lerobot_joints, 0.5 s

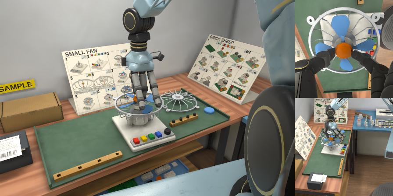R joints 25 43 34 104 -34 43 -155, 724 4 166, 1 0 -100, -100 -4 -1, 37, tips 0 -33 176, 30 123 159, 0 28 178, -30 124 158. Torso joints 570. Camera -49 235 566, 84 -29 -46, -32 -95 1
{"j1.pos": 24.9, "j2.pos": 43.1, "j3.pos": 34.2, "j4.pos": 103.6, "j5.pos": -33.9, "j6.pos": 43.3, "j7.pos": -155.0, "grip.pos": 24, "thumb_x.pos": 0.0, "thumb_y.pos": -32.8, "thumb_z.pos": 175.7, "index_x.pos": 30.3, "index_y.pos": 122.8, "index_z.pos": 158.7, "middle_x.pos": 0.0, "middle_y.pos": 27.7, "middle_z.pos": 177.7, "ring_x.pos": -30.3, "ring_y.pos": 123.8, "ring_z.pos": 157.9, "t1.pos": 570.5}

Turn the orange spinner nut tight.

{"j1.pos": 24.4, "j2.pos": 43.8, "j3.pos": 33.5, "j4.pos": 103.6, "j5.pos": -34.3, "j6.pos": 42.5, "j7.pos": -154.1, "grip.pos": 18, "thumb_x.pos": 0.0, "thumb_y.pos": -28.7, "thumb_z.pos": 175.7, "index_x.pos": 30.3, "index_y.pos": 124.9, "index_z.pos": 156.6, "middle_x.pos": 0.0, "middle_y.pos": 24.8, "middle_z.pos": 177.6, "ring_x.pos": -30.3, "ring_y.pos": 124.8, "ring_z.pos": 156.9, "t1.pos": 570.4}
